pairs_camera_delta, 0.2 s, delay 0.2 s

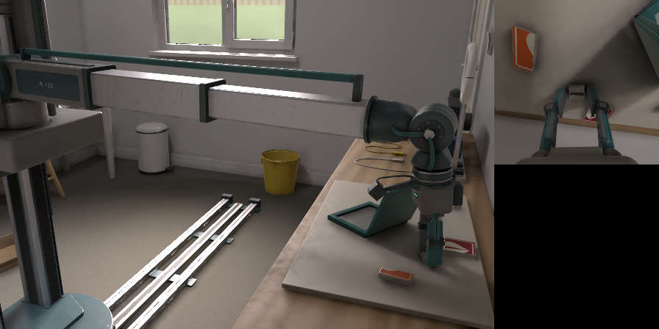R 329 154 820, 10 94 31, 10 -32 94, 37. Base. Camera 440, 0 -95 -32

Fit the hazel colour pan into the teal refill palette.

position x=+0 y=+2 z=+1 grip=-15 | base forward=+0 left=+0 turn_left=+0.0
